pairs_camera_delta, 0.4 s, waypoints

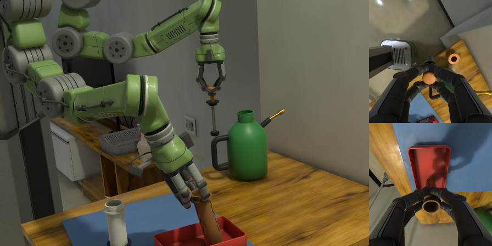R 15 156 1053, 40 83 40, -41 -23 88, 0, tips 18 -8 146, 18 5 146, -18 26 146, -18 -24 146. L 90 -107 1596, 8 96 27, 99 -5 -12, 0, tips 19 2 146, 18 -7 146, -18 -7 144, -18 3 144. Base. Camera 580, -8 -96 -27

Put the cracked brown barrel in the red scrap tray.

R: position x=-36 y=+24 z=-10 rotation rx=-5.1 ry=-2.6 rz=+10.4 thumb thumb_x=+0 thumb_y=+2 thumb_z=-1 index index_x=+0 index_y=-4 index_z=-2 middle middle_x=+0 middle_y=-5 middle_z=-2 ring ring_x=+0 ring_y=+5 ring_z=-1 | L: position x=-1 y=-1 z=+1 thumb thumb_x=-1 thumb_y=-23 thumb_z=-15 index index_x=+0 index_y=+34 index_z=-23 middle middle_x=+0 middle_y=+29 middle_z=-19 ring ring_x=+0 ring_y=-29 ring_z=-20 | base forward=+0 left=+0 turn_left=+0.0
